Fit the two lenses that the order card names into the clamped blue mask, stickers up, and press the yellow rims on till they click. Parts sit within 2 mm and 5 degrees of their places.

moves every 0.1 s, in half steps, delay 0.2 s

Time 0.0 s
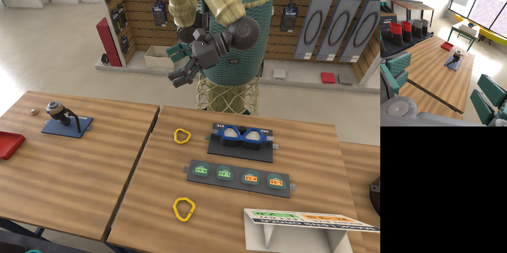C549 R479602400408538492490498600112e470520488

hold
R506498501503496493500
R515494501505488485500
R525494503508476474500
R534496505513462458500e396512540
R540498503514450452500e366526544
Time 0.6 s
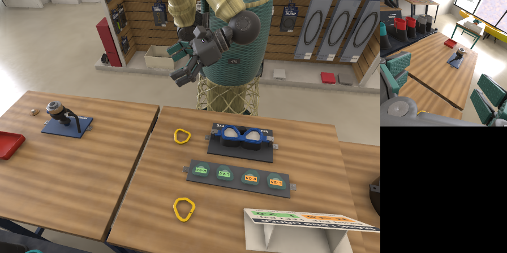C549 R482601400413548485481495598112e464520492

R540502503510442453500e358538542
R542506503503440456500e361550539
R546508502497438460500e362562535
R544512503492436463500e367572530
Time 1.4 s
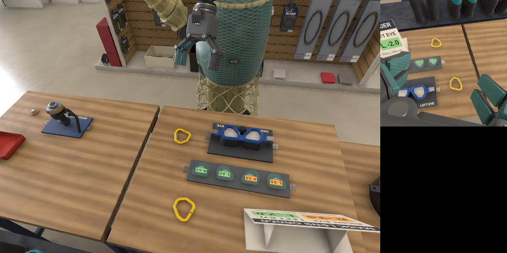C549 R500603401488576436414525545112e409543506

R519510502486474491500e440572481
R513506501493488495500e471538488
hold
R504500501
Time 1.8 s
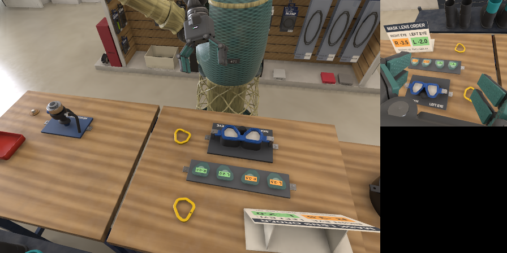C549 R504605401508568427409535523112e396558503

hold
hold
R510510488
R520522471500500502460
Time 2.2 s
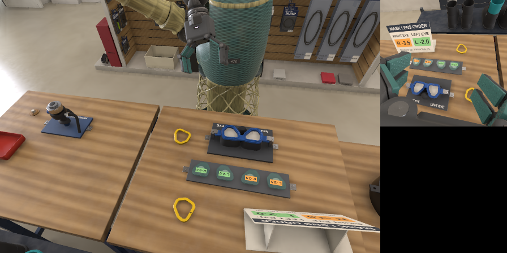C549 R504605402508568427409536523112e395558503

R533540447503502505460
R544554431504504509460e568468419
R551560425505504513468e581472406
R552564423505504513500e587478405
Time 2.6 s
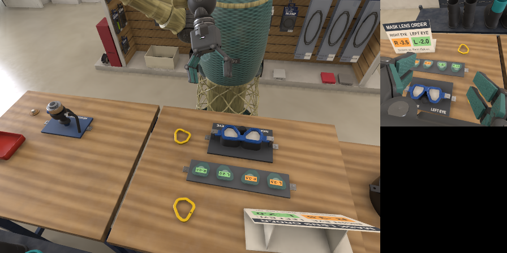C549 R511613391505570429408532525075e405553491

R548566424505504511500e588484408
R549566425505504511500e589492410
R549568427505506511500e590500410
R547570428505506513500e591508412
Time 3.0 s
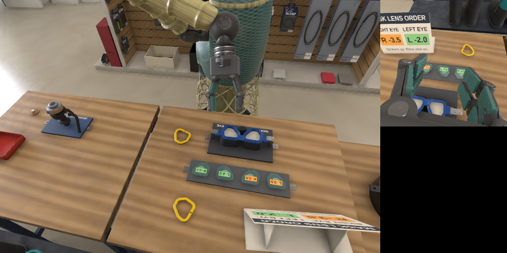C549 R522627375496573432407522529069e424550471

R545572428505504513500e590516416
R546576430505504511500e589524421
R544578433505504511500e589530423
R541582437503504512500e586536425
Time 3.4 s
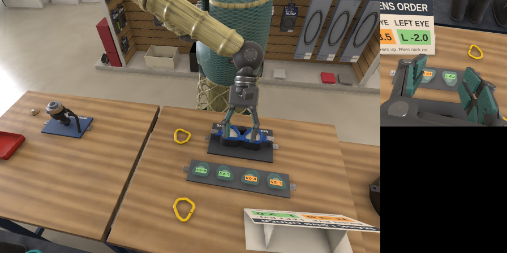C549 R532643359486576436406512534069e444553452

R535584447503504512500e579540433
R527582457505504511500e569542443
R518568471502502508500e550536458
R509552486501502504500e527526473
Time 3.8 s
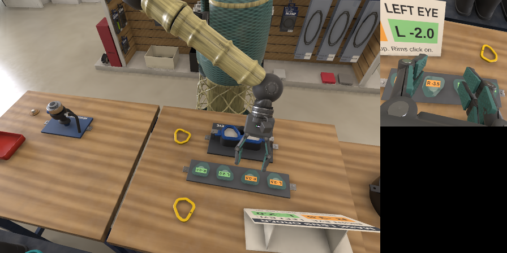C549 R540661347477576439407502537069e462561438

R503528497e511516485
R500510500
hold
hold
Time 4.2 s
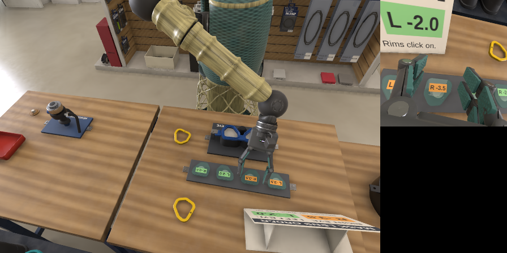C549 R541669345476576440407500538069e466565434

R498516502
R499534504
R498536502
R498528502
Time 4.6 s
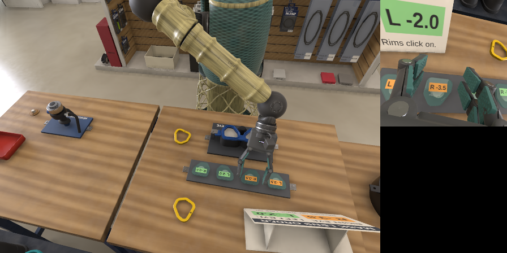C549 R541672345476576440407500538069e466566433

R500518502e500512492
R500510502e499510494
hold
hold
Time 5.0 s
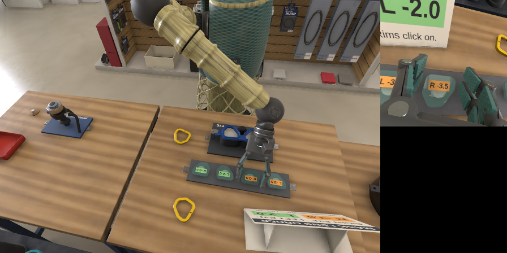C549 R540677345476576440407500538069e467569431

R502498500500500500486
hold
R500500500
hold
